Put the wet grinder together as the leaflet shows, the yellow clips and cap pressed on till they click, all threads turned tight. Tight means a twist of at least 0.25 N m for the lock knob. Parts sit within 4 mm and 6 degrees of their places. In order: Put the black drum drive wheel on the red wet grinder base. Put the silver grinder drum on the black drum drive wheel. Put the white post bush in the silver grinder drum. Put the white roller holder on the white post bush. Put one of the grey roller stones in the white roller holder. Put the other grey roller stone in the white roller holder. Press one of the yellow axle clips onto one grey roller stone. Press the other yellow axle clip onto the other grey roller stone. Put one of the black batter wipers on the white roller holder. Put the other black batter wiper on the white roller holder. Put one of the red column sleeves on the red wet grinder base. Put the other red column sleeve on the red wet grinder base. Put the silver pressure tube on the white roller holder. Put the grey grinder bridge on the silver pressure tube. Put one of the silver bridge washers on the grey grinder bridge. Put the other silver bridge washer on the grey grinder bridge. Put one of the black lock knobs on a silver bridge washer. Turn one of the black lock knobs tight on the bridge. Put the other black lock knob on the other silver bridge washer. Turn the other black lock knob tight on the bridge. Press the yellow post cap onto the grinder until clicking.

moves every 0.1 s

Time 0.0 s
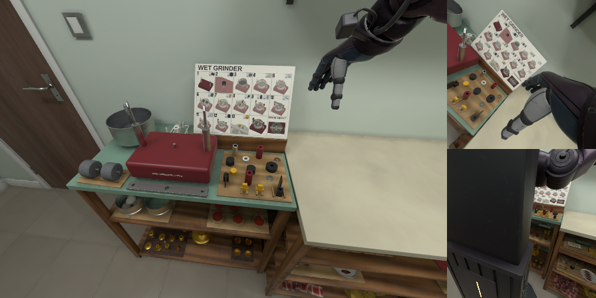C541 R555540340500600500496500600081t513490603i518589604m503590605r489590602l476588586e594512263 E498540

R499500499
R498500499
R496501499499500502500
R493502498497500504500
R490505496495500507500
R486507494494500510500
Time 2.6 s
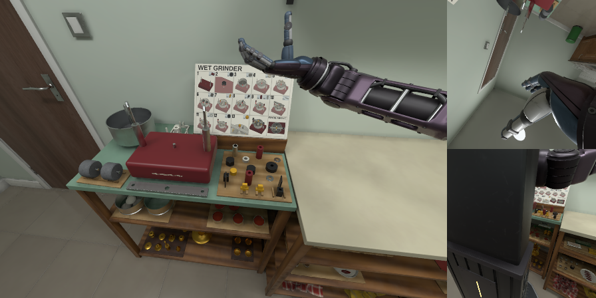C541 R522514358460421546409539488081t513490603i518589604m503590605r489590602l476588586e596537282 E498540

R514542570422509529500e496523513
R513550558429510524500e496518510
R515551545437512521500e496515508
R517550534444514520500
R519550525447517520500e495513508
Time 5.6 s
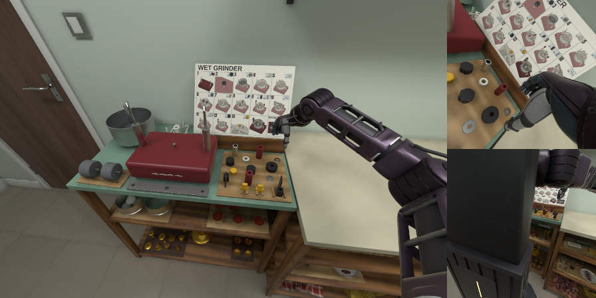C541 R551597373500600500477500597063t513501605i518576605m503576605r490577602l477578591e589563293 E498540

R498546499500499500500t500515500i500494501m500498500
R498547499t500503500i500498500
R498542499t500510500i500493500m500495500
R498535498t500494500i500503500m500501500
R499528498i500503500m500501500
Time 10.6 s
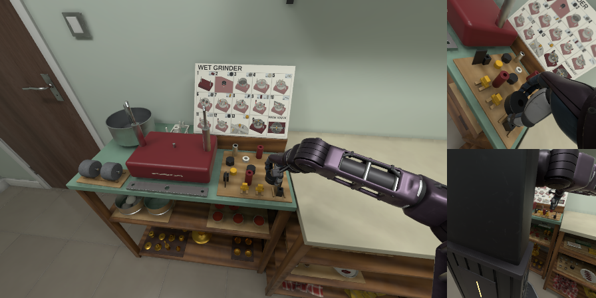C541 R540611342499600500476500597041t513511604i518565605m503564605r490557602l477558592e601570279 E498540

hold
hold
R499495499e501494499
R499486499t500515498e500486499
R499478500e500478499
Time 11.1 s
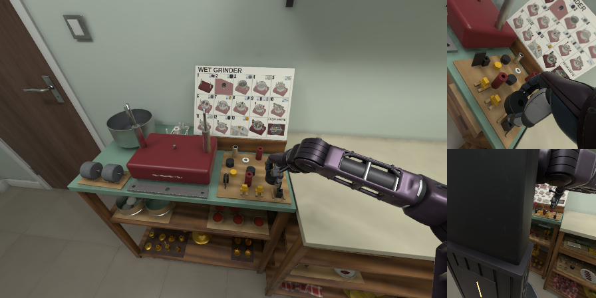C541 R540611342499600500476500597041t513511604i518565605m503564605r490557602l477558592e601571279 E498540

R499476499e500476500
R499478499e501478499
R499484499e501484499
hold
hold
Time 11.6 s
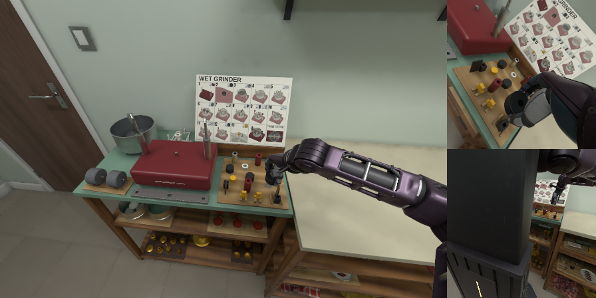C541 R540611342499600500476500597041t513511604i518564605m503564605r490557602l477558592e601570279 E498540

hold
hold
hold
B500502499
B501507497
B503515495
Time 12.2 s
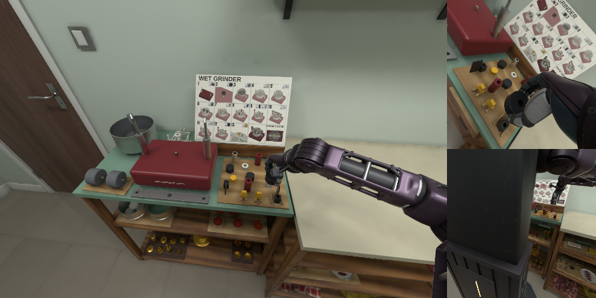C541 R540611342499600500476500597041t513511604i518564605m503564605r490557602l477558592e600570279 E498540

B505522492
B506528489
B507534487
B508541485
B509546483
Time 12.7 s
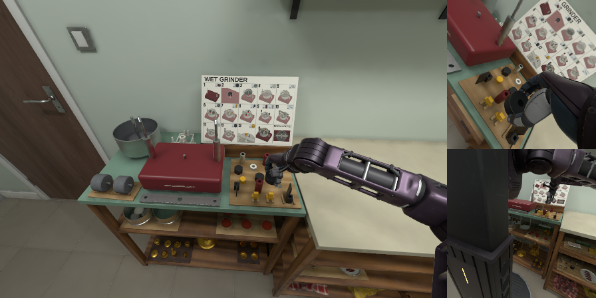C541 R540611342499600500476500597041t513511604i518564605m503564605r490557602l477558592e602570280 E498540

B510552480
B512556479
B513560477
B513564476
B514566475
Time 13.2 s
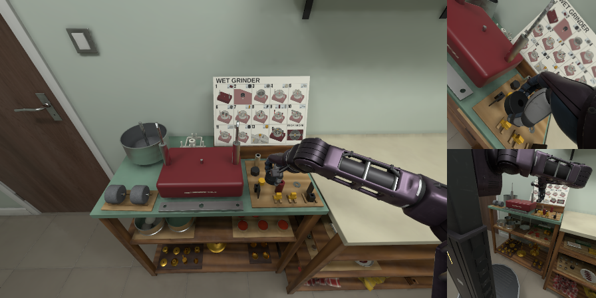C541 R540611342499600500476500597041t513511604i518564605m503564605r490557602l477558592e603570280 E498540

B514568474
B515570473
B515571473
B515571473
B515571474
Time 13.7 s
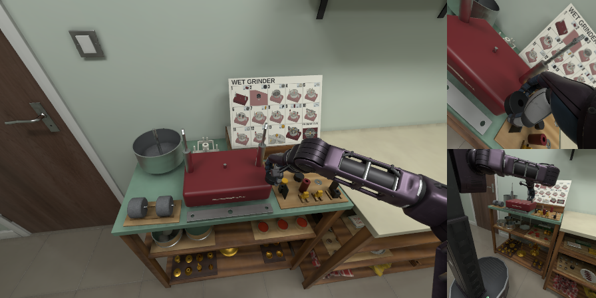C541 R540611342499600500476500597041t513511604i518564605m503564605r490557602l477558592e604570280 E498540

B515570474
B514567474
B513564475
B513563476
B513559478
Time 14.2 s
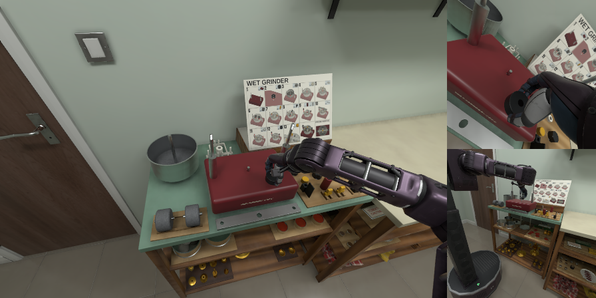C541 R540611342499600500476500597041t513511604i518564605m503564605r490557602l477558592e601570279 E498540

B511554480
B510549482
B509544484
R500499499t499515498m501493498 B508538485
B506533487
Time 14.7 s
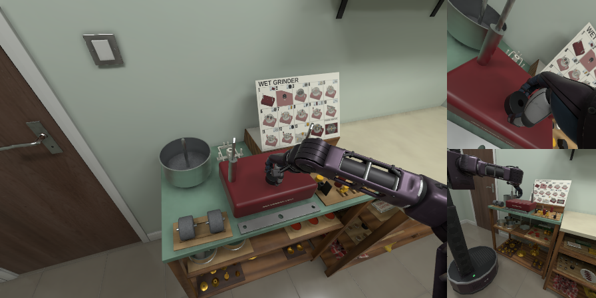C541 R541611342500600500476500597041t512511604i518564605m503564605r490557602l477558592e603570279 E498540

B505525490
B504519493
B502512496
hold
hold
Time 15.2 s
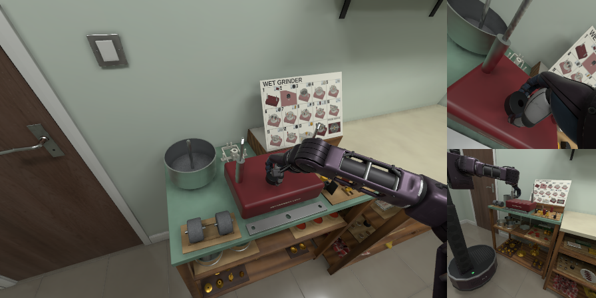C541 R541611342500600500476500597041t512510604i518564605m504564605r490557602l477558592e601570279 E498540

hold
hold
hold
R498496500500497500500
R500492502500494500500
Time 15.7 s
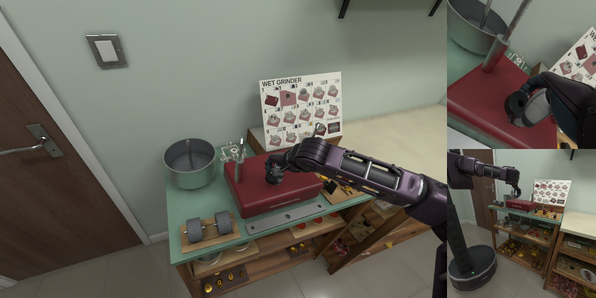C541 R540610342499600500474500597041t512510604i518564605m504564605r490557602l477558592e601569279 E498540

R502491507500488500500t501516498i499492499
R503492512500484500500
R503495516500479500500
R504498518500475499500
R504500520501472499500
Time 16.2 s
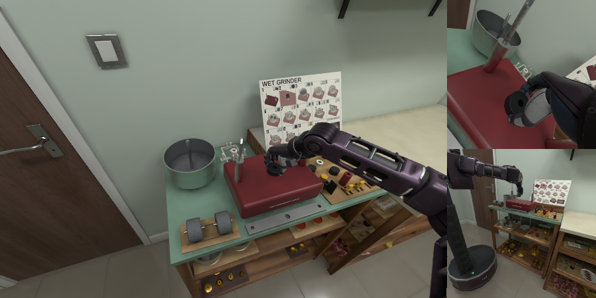C541 R542608350500600499443501582041t512511604i517564606m504564605r490557602l477558592e600568280 E498540

R504501520501472500500
R504503518501474500500t501515498
R504504516501477500500
R503507512501481500500
R501509508501485499500
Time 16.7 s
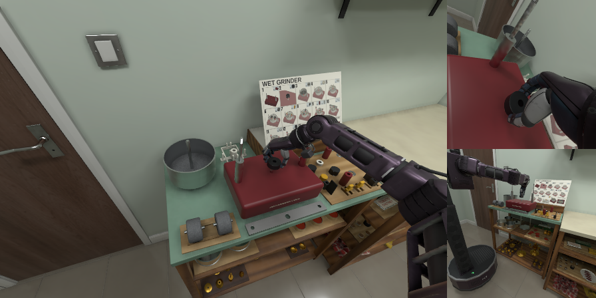C541 R545610358499600500415499553041t513510604i517564606m504564605r490557602l477558592e594570287 E498540

R500509504501490499500
R500508501500495499500
R500505500
hold
hold
R499499499500499500500
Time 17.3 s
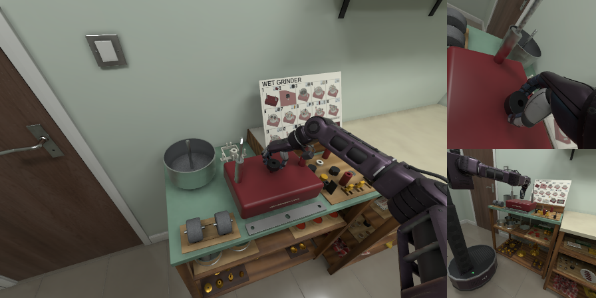C541 R545613359500600500412500547041t513510604i517564606m504564605r490557602l477558592e591572289 E498540

hold
hold
hold
R498501498502500500500
R497503497504500501500
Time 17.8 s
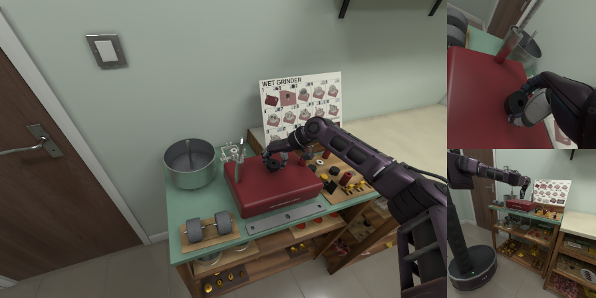C541 R545614359500600501411499546041t513510604i517564606m504564605r490557602l477558592e591572289 E498540

R498505497
R499506498502500500500
R499506500
R499506500
R499508499
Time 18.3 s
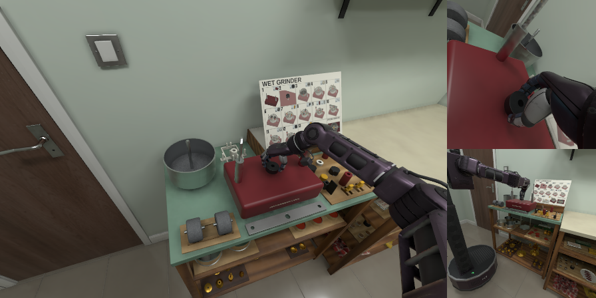C541 R545617359500600504411498546041t513510604i517564606m504564605r490557602l477558592e592574288 E498540

R499509499
R499508499
R499505499
hold
hold
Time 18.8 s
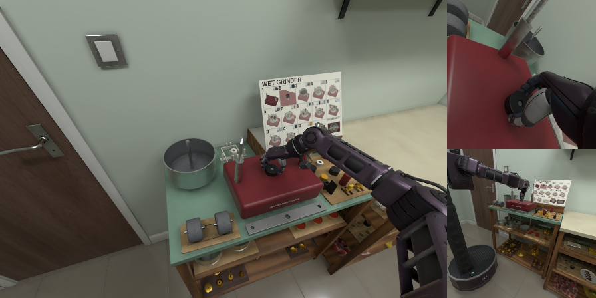C541 R545620359500600504411498546041t513510604i517564606m504564605r490557602l477558592e592576288 E498540

hold
Rt500508499i500496499m500497499
R499499499t501500500i500499500m500499500
R499498499t500498500i500502500m500502500r500502500l500502500
R499497499t500496500i500504500m500504500r500505500l500505500
R499491499t500491500i500511500m500511500r500514500l500514500
R499484497500499500500t500493500r500513500l500517499e504489499
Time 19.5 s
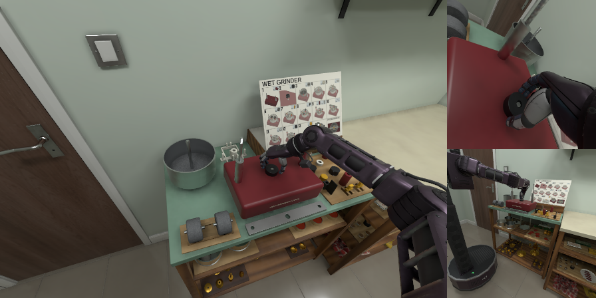C541 R544618359500600504411498546056t513503605i518572606m503572606r490566603l477569593e592575288 E498540

R498478486501494498500t500498500i500506500r500512500e509487495
R497476473502487495500i500501500m500502500r500507500
R492478460503479493500
R487482453503473491500
R481485453503470490500
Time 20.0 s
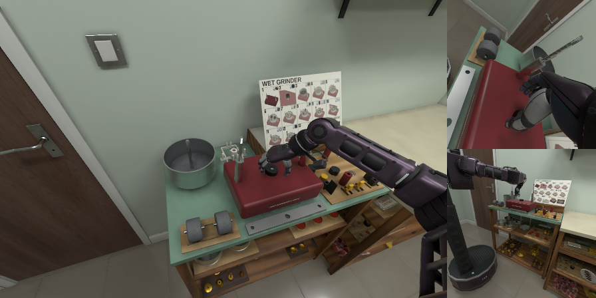C541 R541608343508599510402506516060t513503604i518575606m503576606r490575603l477577591e597569283 E498540

R477487458503469490500e501488501
R471487464503469490500e495479509
R467488470503469490500e487472517
R463488478504469490500
R461489486504469490500
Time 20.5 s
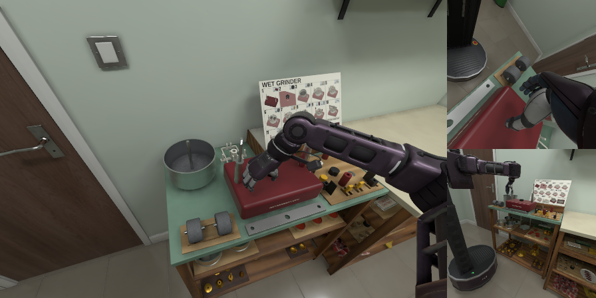C541 R526603328517596524409524465060t513503604i518575606m503576606r490575603l477577591e593561289 E498540

R460491494503469489500
R460492500503469489500
R461494506504470490500e452438523
R462495511504470490500e446431518
R465494517505470490500e443446513
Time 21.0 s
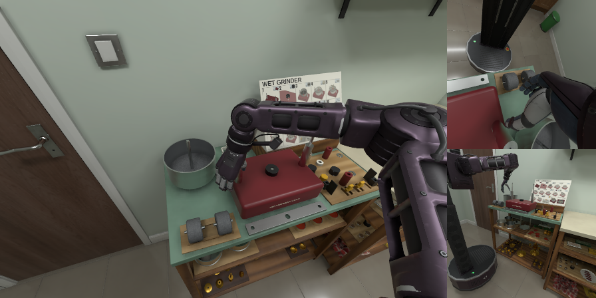C541 R507599331517591539445541427060t513503604i518575606m503576606r489575603l477577591e571542302 E498540

R464497519504469490500e440471512
R466500522504470490500e439478508
R468502525505470490500e440487505
R468504528505469490500e439496503
R468507531505470490500e441507501
